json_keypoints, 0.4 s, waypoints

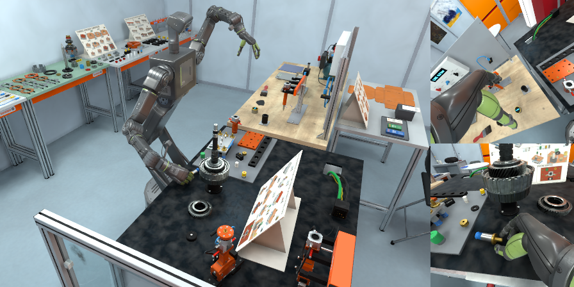R 373 -514 865, 15 65 -75, 97 -23 -1, 9, tips 15 29 124, 15 64 125, 6 43 74, -10 40 66, -22 39 60. L 408 213 1283, 0 0 -100, -100 0 0, 96, tips 15 12 123, 21 -106 124, 4 -106 125, -13 -107 122, -28 -104 102. Base. Camera 940 -1587 1834, -31 78 -54, 92 39 3
{"right": {"points": [355.8, -591.7, 955.0, 359.1, -510.6, 865.3, 387.7, -517.4, 865.0], "thumb": [15.1, 29.4, 124.5], "index": [15.2, 64.3, 125.5], "middle": [6.4, 43.5, 74.4], "ring": [-9.9, 40.0, 66.2], "little": [-21.5, 38.9, 60.0]}, "left": {"points": [408.5, 213.4, 1403.4, 350.4, 213.4, 1283.5, 466.4, 213.5, 1283.3], "thumb": [15.0, 12.0, 123.1], "index": [21.1, -105.7, 124.2], "middle": [4.0, -106.2, 125.3], "ring": [-12.5, -106.9, 121.6], "little": [-28.2, -104.4, 102.2]}, "base": [0.0, 0.0, 0.000]}

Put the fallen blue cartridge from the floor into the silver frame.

{"right": {"points": [355.7, -593.1, 959.0, 359.4, -511.4, 870.0, 386.5, -517.6, 869.8], "thumb": [14.9, 32.3, 124.5], "index": [15.5, 61.8, 125.5], "middle": [6.3, 43.5, 74.6], "ring": [-9.9, 40.0, 66.3], "little": [-21.3, 38.9, 60.1]}, "left": {"points": [408.6, 213.5, 1403.4, 350.4, 213.3, 1283.5, 466.4, 213.4, 1283.4]}, "base": [0.1, 0.0, 0.000]}
